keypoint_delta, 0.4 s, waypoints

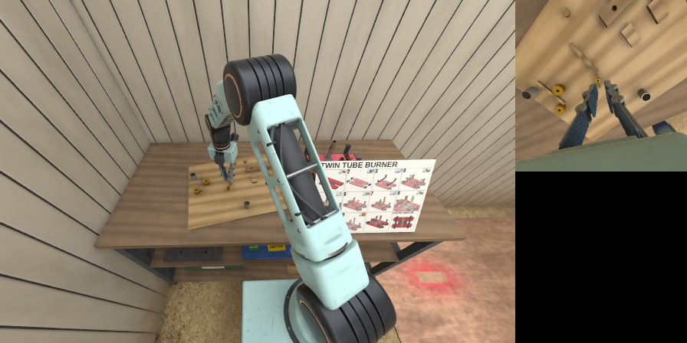R -129 631 528, 1 100 -1, 97 -1 -25, 18. Base. Head -2 48. Camera 727, 0 75 66, 100 0 0

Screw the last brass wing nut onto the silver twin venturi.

R492510499497499500497500502 B500500500
